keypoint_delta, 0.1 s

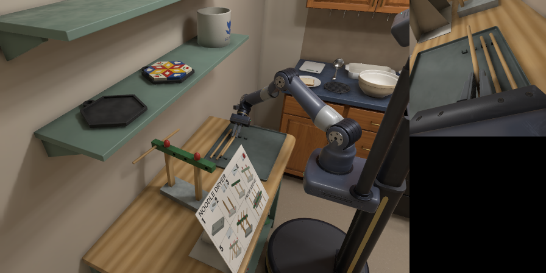R 151 945 1336, -36 58 -73, -90 0 44, 10. Base. Camera 1865, -1 58 82, 100 2 0

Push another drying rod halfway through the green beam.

R481474476487500506505500498 B500500500
